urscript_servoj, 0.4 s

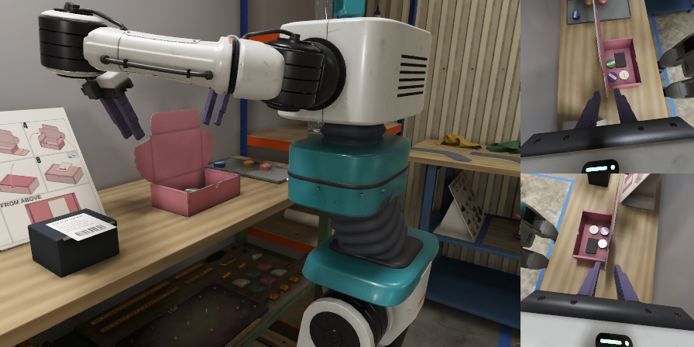R joints 96 33 -85 65 116 -87 -59, 566 -132 208, -6 47 -88, 100 6 -3, 34. L joints 99 44 -90 77 118 -82 -53, 546 173 208, 0 -47 -88, -100 -6 3, 34. Torso joints 393. Base. Camera -267 742 361, 57 -78 -26, -80 -59 1
servoj([1.6720, 0.5728, -1.4804, 1.1270, 2.0271, -1.5240, -1.0384]) # right
rq_move(188) # right
servoj([1.7324, 0.7612, -1.5759, 1.3354, 2.0667, -1.4273, -0.9290]) # left
rq_move(187) # left
set_torso([0.393])
set_base([0.000, 0.000, 0.0000])

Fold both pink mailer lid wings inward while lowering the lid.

servoj([1.6391, 0.5678, -1.4877, 1.1538, 2.0096, -1.4798, -1.0252]) # right
servoj([1.7235, 0.7488, -1.6234, 1.3531, 2.0721, -1.3661, -0.9264]) # left
set_base([0.000, 0.000, 0.0001])
